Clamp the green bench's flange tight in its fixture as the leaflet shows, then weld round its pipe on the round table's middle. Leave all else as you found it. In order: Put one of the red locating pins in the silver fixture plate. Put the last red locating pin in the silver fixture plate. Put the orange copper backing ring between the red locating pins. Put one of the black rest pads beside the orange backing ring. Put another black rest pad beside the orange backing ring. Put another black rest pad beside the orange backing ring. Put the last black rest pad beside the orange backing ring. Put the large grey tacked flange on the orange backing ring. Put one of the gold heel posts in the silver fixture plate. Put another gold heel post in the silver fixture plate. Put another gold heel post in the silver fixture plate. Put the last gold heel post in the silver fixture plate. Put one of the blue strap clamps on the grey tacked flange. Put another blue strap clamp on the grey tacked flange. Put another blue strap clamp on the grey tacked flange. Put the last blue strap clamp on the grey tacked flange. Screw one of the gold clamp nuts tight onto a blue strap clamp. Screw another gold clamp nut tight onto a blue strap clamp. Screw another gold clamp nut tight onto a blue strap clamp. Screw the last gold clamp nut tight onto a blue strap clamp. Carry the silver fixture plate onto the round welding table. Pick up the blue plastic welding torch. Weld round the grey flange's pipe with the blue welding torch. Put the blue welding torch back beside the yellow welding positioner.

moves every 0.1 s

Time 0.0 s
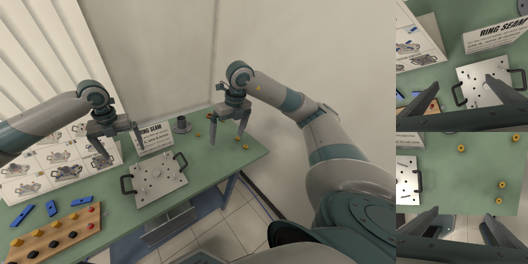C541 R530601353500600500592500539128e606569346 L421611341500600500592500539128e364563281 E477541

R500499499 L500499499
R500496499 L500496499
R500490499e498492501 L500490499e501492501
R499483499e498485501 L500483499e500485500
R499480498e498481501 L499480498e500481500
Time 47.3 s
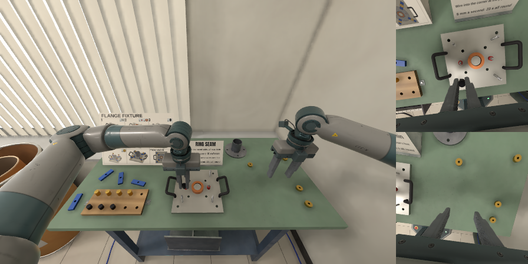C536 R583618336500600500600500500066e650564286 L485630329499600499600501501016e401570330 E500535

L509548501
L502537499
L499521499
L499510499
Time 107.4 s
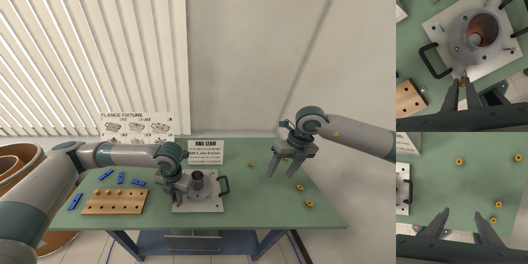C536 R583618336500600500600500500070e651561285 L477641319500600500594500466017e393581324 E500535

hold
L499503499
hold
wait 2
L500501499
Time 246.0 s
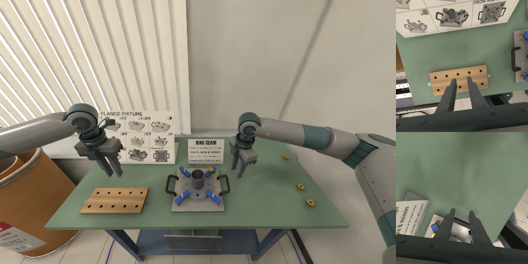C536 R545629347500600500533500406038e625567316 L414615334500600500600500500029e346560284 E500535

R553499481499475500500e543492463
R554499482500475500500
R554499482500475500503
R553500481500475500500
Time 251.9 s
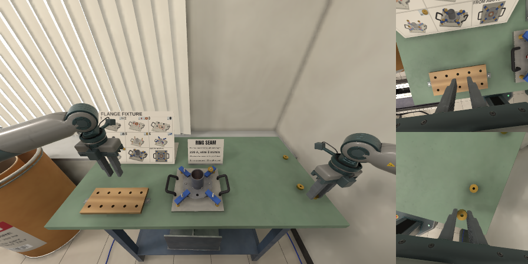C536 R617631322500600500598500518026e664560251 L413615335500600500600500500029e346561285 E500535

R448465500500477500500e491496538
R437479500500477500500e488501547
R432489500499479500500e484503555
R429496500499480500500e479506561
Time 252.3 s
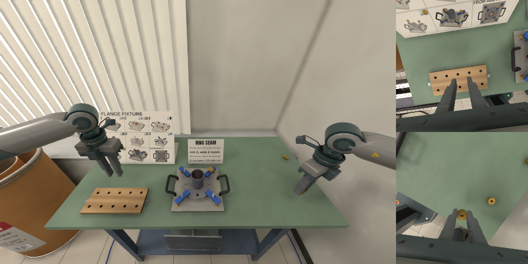C536 R597624322500600500591500541026e661559263 L413615335500600500600500500029e346560285 E500535

R428498500500481500500e473506565
R428499500500481501500e468507566
R428499499500481501500e464507566
R428499499500480501500e460506566
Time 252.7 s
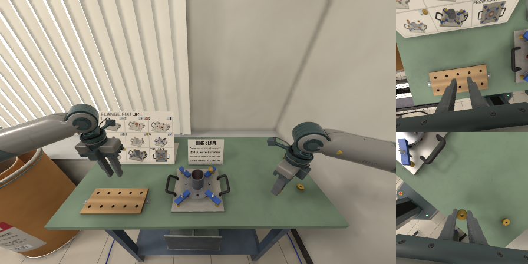C536 R575624323501600500580500560026e652561284 L413616335500600500600500500029e346560284 E500535

R428499499500480501500e454505566
R428499500500480501500e448505565
R428499500500481501500e442505563
R428499500500481500500e438504561
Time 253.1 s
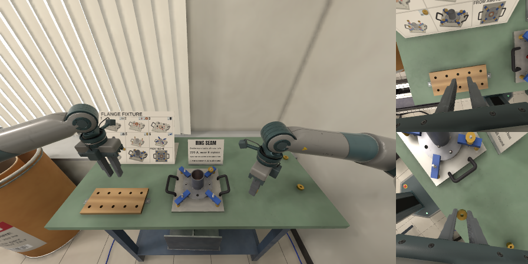C536 R552624323500600499565500576026e637563305 L413616335500600500600500500029e346560284 E500535

R428499500500481500500e434503557
R428499500500481501500e433501551
R428499500500481501500e430501546
R428499499500481501500
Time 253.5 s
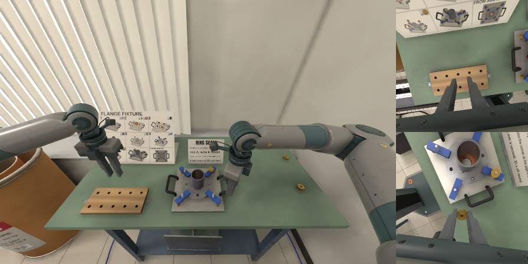C536 R529624323501600499548500588026e616563322 L414615334500600500600500500029e347560284 E500535

R429499499501481501500
R429499500501481501500
R429499500501481501500
R429499500500481501500
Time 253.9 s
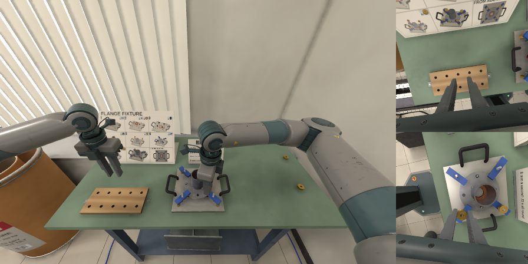C536 R506624323501600500529500596026e592563333 L414615334500600500600500500029e347560284 E500535

R431500500500481501500
R437504500500482501500
R446510499501484501500
R463516499501489501500
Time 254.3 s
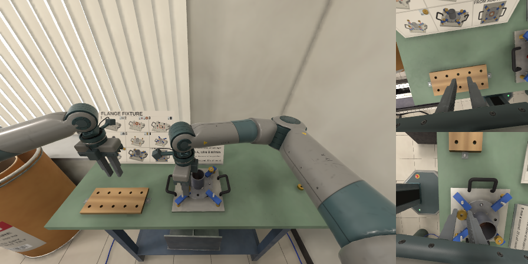C536 R486626323501600499510501600026e571564338 L414615334500600500600500500029e347560284 E500535

R479518499
R492514499
hold
hold
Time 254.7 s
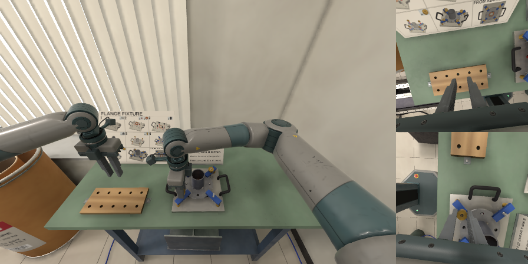C536 R483630323500600500506500600026e566567338 L414615334500600500600500500029e347560284 E500535

hold
hold
hold
hold
R503499499
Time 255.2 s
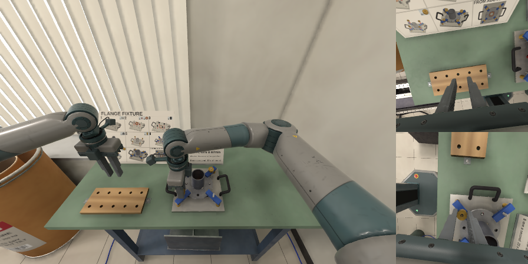C536 R483630323500600500506500600026e566567338 L414615334500600500600500500029e347560284 E500535

hold
hold
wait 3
R501500499500499500500
R501502499
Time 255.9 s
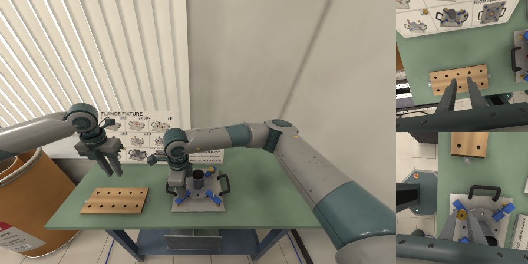C536 R483630323500600500506500600026e566567338 L414615334500600500600500500029e347560284 E500535

R501504499
R501506499
R501506499
R501507499
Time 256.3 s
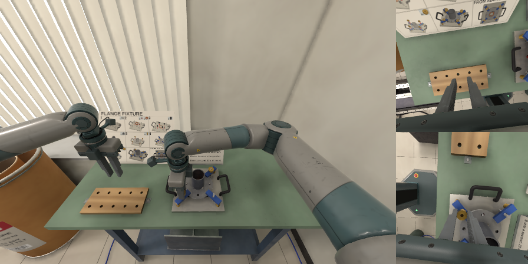C536 R483632323500600500505500600026e566568338 L414615334500600500600500500029e347560284 E500535

R501507499
R501507499
R501506499
R501505499
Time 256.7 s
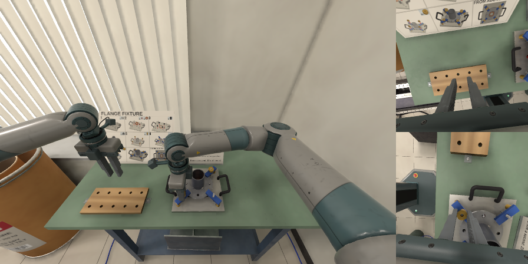C536 R483635323500600500506500600025e566570337 L414615334500600500600500500029e347560284 E500535

hold
hold
hold
R501499499
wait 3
R501500499500522500500
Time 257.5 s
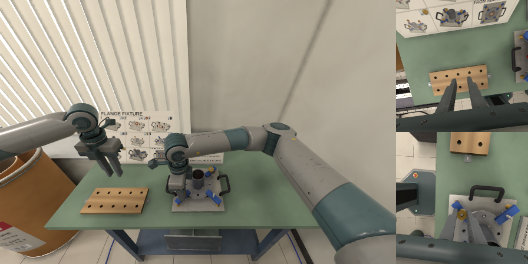C536 R483635323500600500506500600025e566570337 L414615334500600500600500500029e347560284 E500535

R501501499500545500500
R501501499500564500500
R501501499500572500500
R501501499500574500500
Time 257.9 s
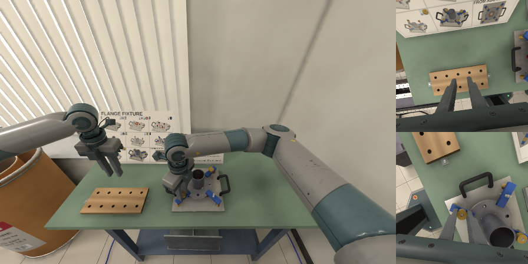C536 R483635323500600500558500582025e566572337 L414615334500600500600500500029e347560284 E500535

R501501499500575500500
R501501499500575500500
R501501499500575500500
R501501499500575500500e500516497
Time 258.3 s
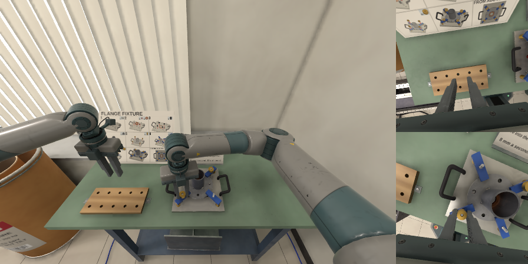C536 R483635323500600500599500514025e566576337 L414615334500600500600500500029e347560284 E500535

R501501499500575500500
R501501499500575500500
R501501499500575500500
R501501499500575500500e497520495
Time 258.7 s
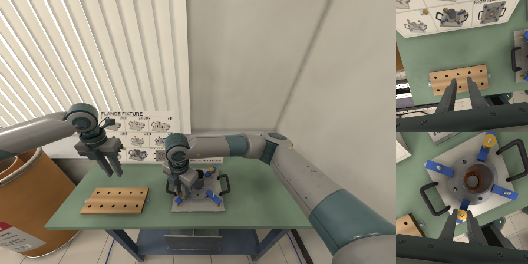C536 R483635323500600500577500437025e566580336 L414615334500600500600500500029e347560284 E500535

R501501499500575500500
R501501499500575500500
R502501499500575500500
R502501499500574500500
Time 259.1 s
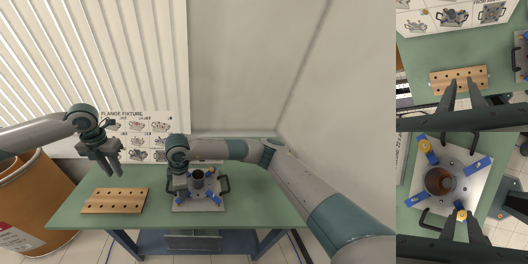C536 R483635323499600500506500400025e565586334 L414615334500600500600500500029e347560284 E500535

R502501499500573500500e497510497
R502501499500572500500e499503499
R501501499500571500500
R501501499500571500500
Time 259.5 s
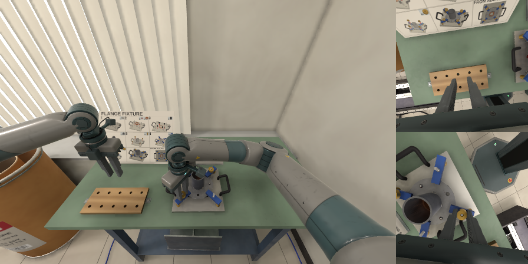C536 R483635324500600500433500425025e565588333 L414615334500600500600500500029e347560284 E500535

R501501499500571500500e500498501
R501501499500572500500
R501501499500573500500e500500500
R501501499500574500500e501497501
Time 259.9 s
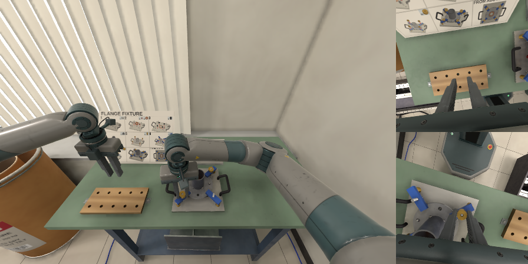C536 R483635324500600500400500494025e564589333 L414615334500600500600500500029e347560284 E500535

R501501499500573500500e501497501
R501501499500573500500
R501501499500573500500
R501501499500560500500
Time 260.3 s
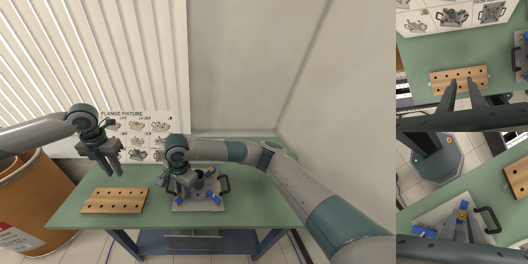C536 R483635324500600500426500568025e564589333 L414615334500600500600500500029e347560284 E500535

R501501499500538500500
R501501499500518500500
hold
hold
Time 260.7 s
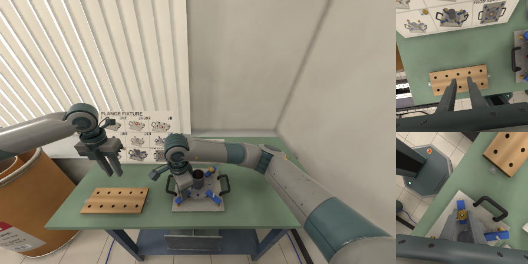C536 R483635324500600500453500588025e563591333 L414615334500600500600500500029e347560284 E500535

hold
R501499499
hold
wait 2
R501500499500477500514e507469509
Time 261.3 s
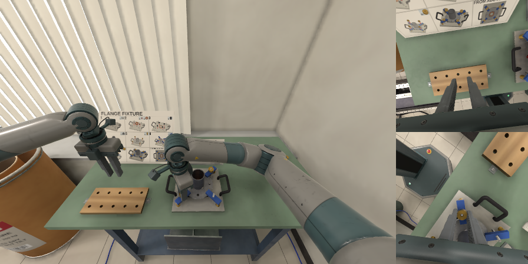C536 R483635323500600500453500588025e563591332 L414615334500600500600500500029e347560284 E500535

R501501499500454500511e508457512
R501501499500435500500
R501500499499428500500
R501499499499426501500
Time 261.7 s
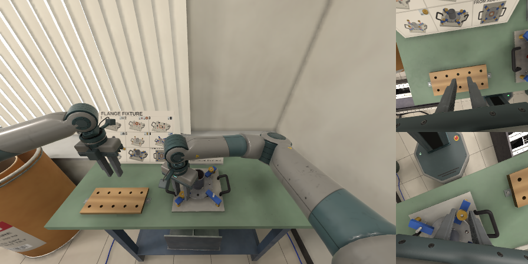C536 R483636323501600500408501540036e565580336 L414615334500600500600500500029e347560284 E500535

R501499499499426501500
R501499499500425501500
R501499499500425501500
R501499499500425500500
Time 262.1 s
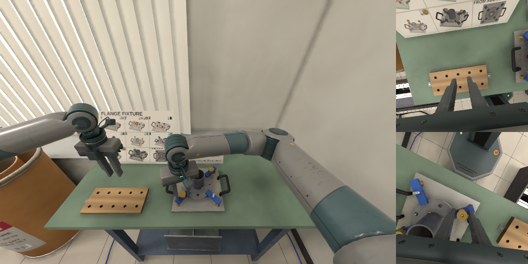C536 R483636323500600500408500460036e566575336 L414615334500600500600500500029e347560284 E500535

R501499499500426500500e500487502
R501500499500426500500
R501499499500425501500
R501499499500425501500
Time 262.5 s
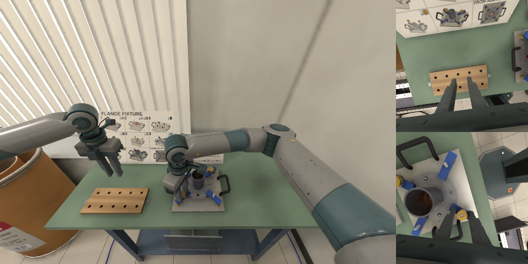C536 R483636323500600500467500406036e566572337 L414615334500600500600500500029e347560284 E500535

R501499499500425500500
R501499499500425500500
R501499499500425500500
R501499499500425500500
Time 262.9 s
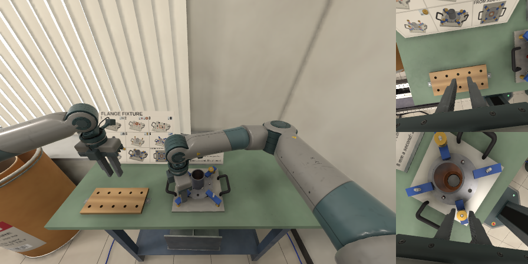C536 R483636323500600500547500412036e566568338 L414615334500600500600500500029e347560284 E500535

R501499499500426500500
R501499499500426500500
R501499499500425500500
R501499499500425500500
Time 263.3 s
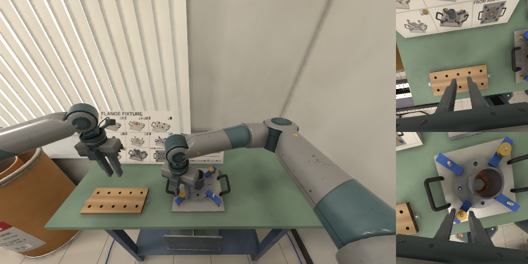C536 R483636323500600500597500474036e566566338 L414615334500600500600500500029e347560284 E500535

R501499499500425500500
R501499499500425500500
R501499499500425500500
R501499499500425500500
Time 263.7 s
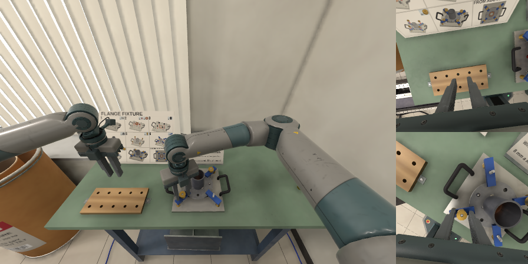C536 R483636323500600500584500554036e566564338 L414615334500600500600500500029e347560284 E500535

R501499499500426500495
R501499499500426500500
R501499499500429500500
R501499499500448500500
